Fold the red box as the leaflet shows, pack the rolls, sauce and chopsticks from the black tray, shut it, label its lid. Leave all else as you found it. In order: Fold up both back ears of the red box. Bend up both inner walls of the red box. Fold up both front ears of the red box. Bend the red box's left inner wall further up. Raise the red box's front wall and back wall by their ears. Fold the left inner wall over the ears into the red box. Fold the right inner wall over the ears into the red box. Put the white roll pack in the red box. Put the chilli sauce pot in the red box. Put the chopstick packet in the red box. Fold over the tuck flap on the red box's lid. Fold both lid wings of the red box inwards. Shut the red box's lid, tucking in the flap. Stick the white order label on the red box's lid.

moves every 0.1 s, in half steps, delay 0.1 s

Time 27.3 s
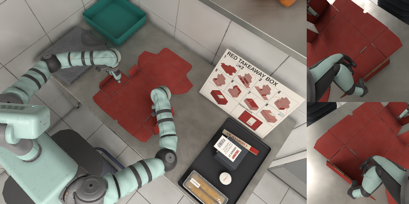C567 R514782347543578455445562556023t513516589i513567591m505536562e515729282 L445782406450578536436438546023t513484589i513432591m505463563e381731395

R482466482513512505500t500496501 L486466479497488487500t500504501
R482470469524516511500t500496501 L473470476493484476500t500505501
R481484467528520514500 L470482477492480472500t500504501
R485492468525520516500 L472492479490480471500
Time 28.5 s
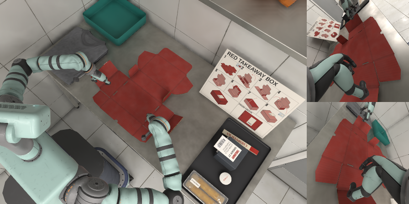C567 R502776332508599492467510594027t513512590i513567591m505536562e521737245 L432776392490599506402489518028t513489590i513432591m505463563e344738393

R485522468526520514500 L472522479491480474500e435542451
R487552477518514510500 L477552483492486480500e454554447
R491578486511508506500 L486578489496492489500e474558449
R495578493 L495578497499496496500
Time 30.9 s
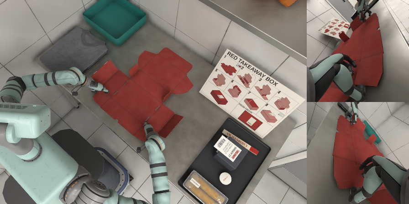C567 R497794329499600508480492598032t508507592i513567591m505536562e510752230 L430794386508600500400508505032t508492592i513432591m505463563e331755377

R486474509t509507497 L511474488
R483476511t511507497 L513474487t510493497
R483478513t511507496 L514478485t511493496
R483482513t512507496 L516484485
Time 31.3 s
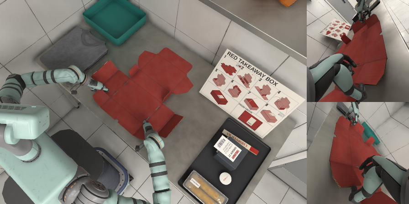C567 R496789329500600508479492598030t508509592i513567591m505536562e511751231 L430789385508600501400508505030t508491591i513432591m505463563e332753380

R483488513 L516490485t511494497
R485500511t511505497 L513498488t511496497
Rt511504497
Rt511502497 Lt510499498
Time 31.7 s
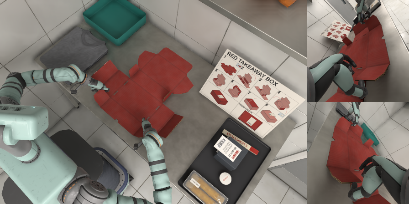C567 R494784330500600508479492598025t512514589i513567591m505536562e512749233 L432784384508600500400507505025t512485589i513432591m505463563e334751382

Rt510501498
R490514508t510499499 Lt509502499
Rt509498499
Rt509497499 Lt509503500
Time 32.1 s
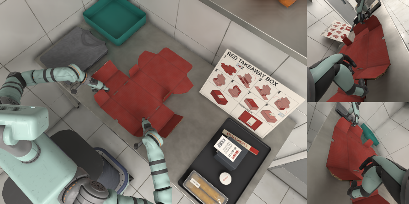C567 R494784330499600508479492598024t514515589i513567591m505536562e513749234 L432784384507600500400507505025t513485589i513432591m505463563e334751382

R491516504t509497499 Lt509504500
R496510499t509497499 L501508496
R501504496503506503500t509497499 L494502501497496495500t509503499
R508502493507514508500t508496499 L489498506495486493500
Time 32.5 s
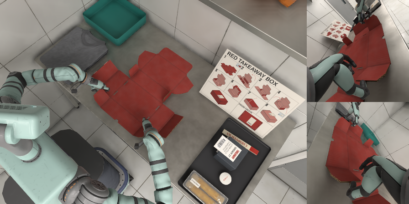C567 R495784330498600507480492598026t516513590i513567591m505536562e513749233 L432784385508600499400508505028t516489590i513432591m505463563e334751382

R512500490508522510500t505497499 L487498512492478490500e478516477
R517500489510528512500t495498500 L486500515488472489500t495500500
R518504492509530514500t493499500 L488504516486470489500t493500500
R520506494509532514500t492500500 L492506519488468487500t493500500
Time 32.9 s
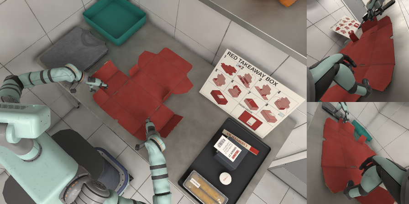C567 R498785329491599514497486599028t519511590i513567591m505536562e510751228 L430785387515599494402514488029t519489590i513432591m505463563e329753378

R520506494509532514500 L492508519488468487500t496500500
R518508494511532517500 L490510516486468489500
R516512493511530517500 L490512516484470488500t499500500
R513522495508528518500 L493520515484472488500
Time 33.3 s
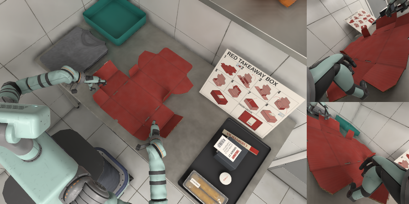C567 R502787328484596524523480595028t513511590i513567591m505536562e504755223 L428787391526596488409520463029t514489590i513432591m505463563e325758371

R511532496508526518500 L494530511482474488500
R507536497508518518500 L497536505484482490500
R500534500507510516500 L500534500488490491500
R488520510 L512520490493496494500
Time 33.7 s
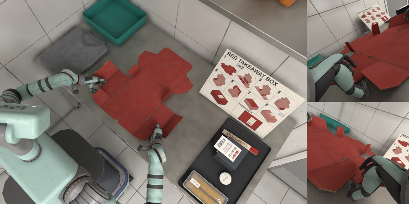C567 R504794328475591533541479589028t513511590i513567591m505536562e497761220 L428794393536591481418521446029t513489590i513432591m505463563e324763364

R475498519 L523500478e523522487
R475476519e489518522 L523478478
R478462516e495512521 L519462480
R476456517498500498500e505504524 L521456478502502502500
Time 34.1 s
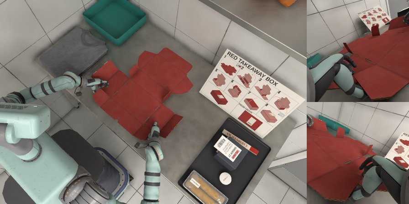C567 R500793332474590534542479588028t513511590i513567591m505536562e494765223 L432793390538590479419521445029t513489590i513432591m505463563e328767362

R473458521497498493500e510504531 L526456477505502503500
R468464524496494489500 L528462473511504505500
R463470527495492485500 L532468468515508507500
R461476530496492483500 L536476465517508508500
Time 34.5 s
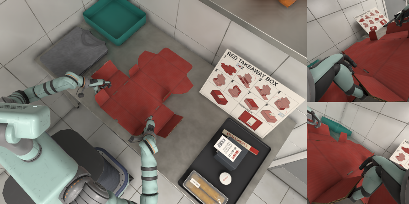C567 R494785337479593531538479590028t512511590i513567591m505536562e496766229 L438785385534593484417522448029t513489590i513432591m505463563e333768364

R458484532496492483500 L539484463517508508500
R456494531496492483500 L539494463515508507500
R458502532496492483500t501499500 L539502463515508507500
R458512532496490483500 L537512463517508508500
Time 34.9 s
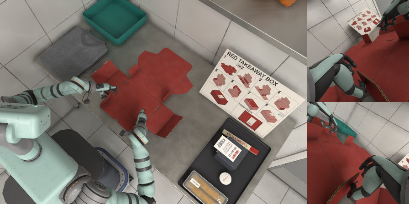C567 R486783343488596527531478592028t512511590i513567591m505536562e495769240 L446782378529596492413522455029t513489590i513432591m505463563e343770366

R461520528496490483500 L534520465517510508500
R466528523496492483500 L529528470517510506500
R471534520497494485500t501500500 L524534475515508505500
R478534516498496489500 L516536481511504505500
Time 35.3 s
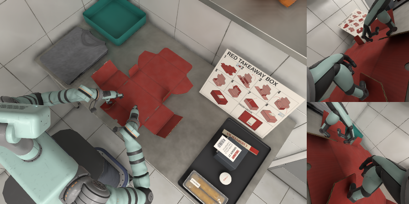C567 R478789350501597523521478595029t513511591i513567591m505536562e492772249 L454788371523597504409523466029t513489590i513432591m505463563e351773364

R486532509499496494500t501500500 L511532486
R491518502 L506520493
R498502500500500500500 L502502498t501501500
R502478502t501500500 L502478502
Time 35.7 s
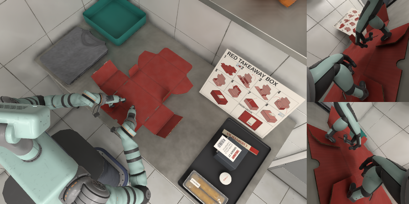C567 R475794352504597522517478596028t513511590i513567591m505536562e489774251 L456794369521597507408522467028t512489590i513432591m505463563e354775361

R505454505 L505454505
R507428508 L507428508t501500500
R508412510 L508412510
R507420508t499500500 L507420508t500499500
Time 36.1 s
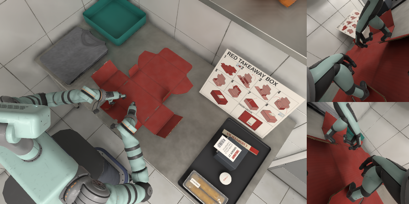C567 R477783354504597522518478596028t514511591i513567591m505536562e491772254 L457782370521597507408522467029t514489591i513432591m505463563e357773364

R505440505 L505440505t499500500
R502466502 L503466503t499500500
hold
hold
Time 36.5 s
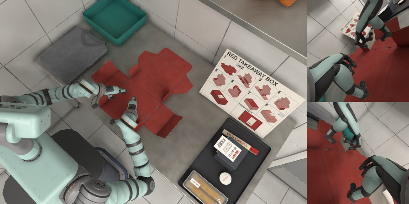C567 R478772355504597522518478596028t513511590i513567591m505536562e493769261 L458772372521597507408522467029t513489591i513432591m505463563e363770368

hold
hold
hold
hold
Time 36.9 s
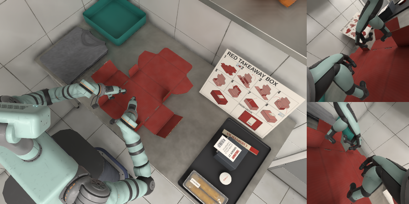C567 R478772355504597522518478596028t513511590i513567591m505536562e493769261 L458772372521597507408522467029t513489591i513432591m505463563e363770368

Lt500501502i500498504m500500502
Lt502506509i500492511m499497517
Lt501513513i503484513m498483534
Lt500518510i504483508m499455538
Lt500515504i504491503m499455524
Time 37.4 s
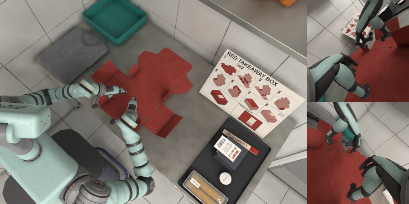C567 R478772355504597522518478596028t513511590i513567591m505536562e493769261 L458772372521597507408522467049t514499602i514418604m504455590e363770368

L498496500t499507500i502496500m500465508
Lt499503499i501499500m500483500
hold
hold
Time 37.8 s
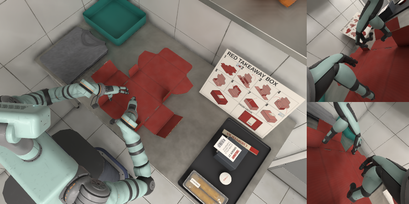C567 R478772355504597522518478596028t513511590i513567591m505536562e493769261 L458772372521597507408522467081t513510603i517412604m503412605e363770368

Rt500499502i500502503m500500502
Rt501495507i500507509m499502513
Rt502489512i502515513m499513531
Rt501483511i503515510m498540539
Rt500485506i505511504m499549528
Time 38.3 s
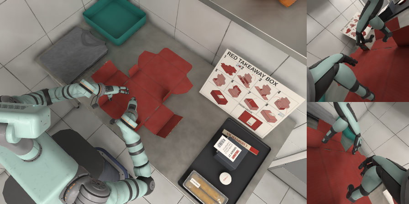C567 R478772355504597522518478596039t514506598i513576601m504538578e493769261 L458772372521597507408522467081t513510603i518411604m503411605e363770368

Rt499491501i502505500m499535511
Rt499496499i502503499m500520500
hold
Rm500505500
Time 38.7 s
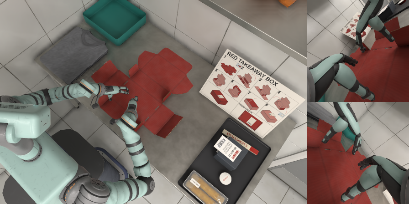C567 R478772355504597522518478596080t514491604i517588604m503585606e493769261 L458772372521597507408522467081t513510603i518411604m503411605e363770368

R500498500500498500500t499507501i500493501m500496500 L496498501t500492501i500503501m500503500
R500502508497492497500t499509501i500490501m500489500 L486496519492498498500t500486501i500509501m500509500
R500506516493486496500m500488500 L475496542484494497500t500484501i500512501m500512500
R500510527489478495500t500505500i500493500m500495500 L462496561477488495500t500487500i500511500m500512500
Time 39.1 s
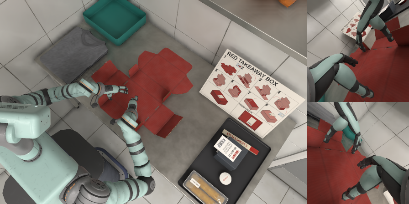C567 R478773356504598521515479596075t513496604i518582605m503584605e494768262 L457772374522598505409522466076t513503604i517415606m503414605e362770369

R501514533487472493500t500505500m500496500 L453496576470486496500t500487500i500510499m500512500
R503514533485470493500t500514501i500490501m500495500 L451496581468486495500t499487500i500510500m500512500
R503514533485468493500t500502500i500499500m500498500 L451496581469484493500t500493500i500512500m500512500
R503514533485468495500 L449496581469484493500t500496500i500512500m500512500
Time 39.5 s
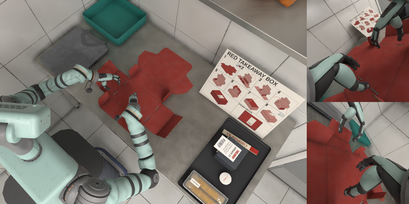C567 R479776362506599512495488599058t513504605i517574605m503576605e499763269 L448772389525596487413517454044t513487604i517430605m503430605e351766373

R503512533487470495500 L449494581469484493500t500497500i500505500m500505500e468480514
R501512533487470493500 L449496581468484495500i500504500m500504500e477482513
R501514531485470493500 L448500581470486496500t500501500i500501500m500501500e482480515
R501514533485470493500 L445504582475488494500t501490498i500509498m500505499e485480513
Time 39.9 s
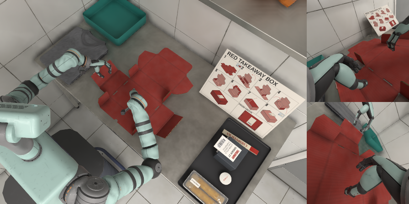C567 R479780369508600504474499597059t513503605i518575605m503576605e501756279 L439771404532590470419509442030t513482604i517439605m503439605e343762376

R503516533487470493500 L444510580482490496500t500498500i500501500m500501500e489482512
R501524531487470495500 L443520573490494500500t501491498i500506499m500503499e494486511
R501530525489476495500 L448530560t499503501i500497501m500499501e501494506
R501534513495486497500 L469548538
